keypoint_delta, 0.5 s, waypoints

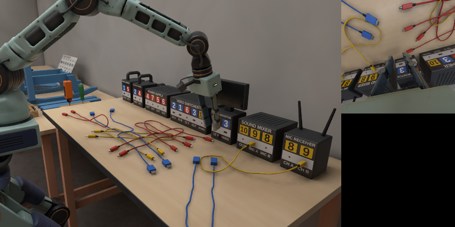R 143 316 904, 22 96 17, -60 -1 80, 34. Base. Camera 415, 0 30 95, 100 0 0

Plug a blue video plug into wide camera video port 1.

R499500501499499502505500494 B500540500
